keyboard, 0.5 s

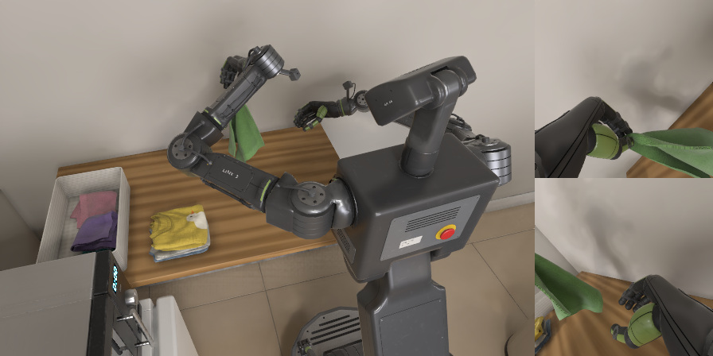R 91 820 1082, -73 43 -53, -58 1 81, 33, tips 15 23 125, 21 71 125, 4 71 125, -12 72 121, -28 74 110. L -118 616 998, -50 86 13, 17 24 -96, 0, tips 16 -38 125, 21 -53 126, 4 -53 126, -12 -47 122, -28 -49 109. Base. Camera 1863, -2 71 71, 100 3 0

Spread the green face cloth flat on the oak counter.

R> a26 r9 s28 e3 j1 L> x1
